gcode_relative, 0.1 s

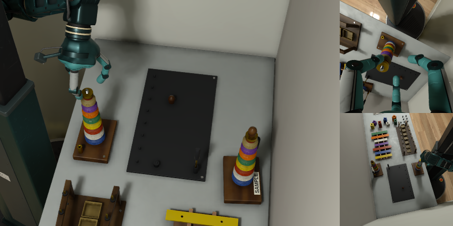R 24 -194 226, 0 0 -100, 96 28 0, 63, tips 0 -41 153, 34 20 153, -34 19 153. Base. Camera -667 -820 1332, 52 28 -81, 49 -87 1

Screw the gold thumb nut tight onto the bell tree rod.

G91 G1 X1.9 Y1.6 Z-0.1 A0.0 B0.0 C0.0 S59.7
M100 (thumb) 0.0 1.4 -0.2
